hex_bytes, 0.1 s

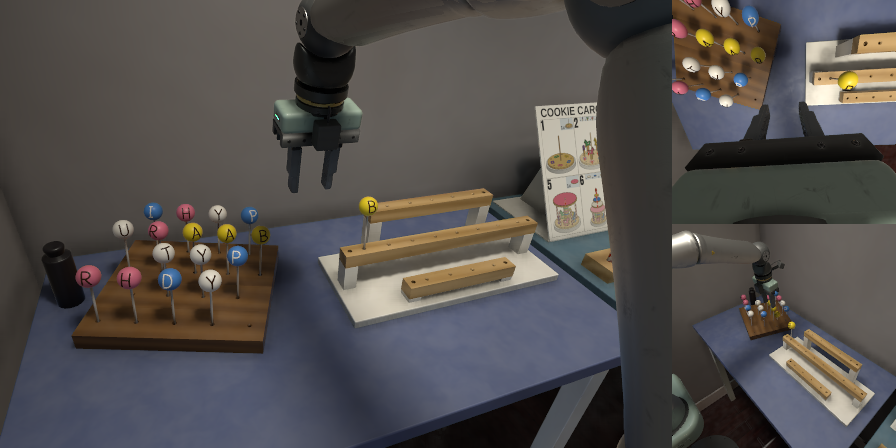R -21 287 583, -7 99 13, 92 2 39, 42. Base. Camera 543, 3 52 85, 100 -6 0

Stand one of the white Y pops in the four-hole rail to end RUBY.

7C86EC84180E8027E6968800800800
